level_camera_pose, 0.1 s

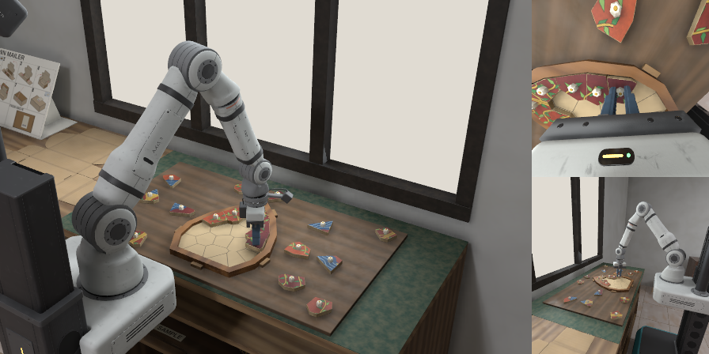R -27 1054 1521, 0 100 0, -3 0 -100, 13. Base. Camera 1849, 0 49 87, 100 0 0
R493764630500600500497500400013 B500500500

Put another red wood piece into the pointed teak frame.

R494765631500600500497500400006
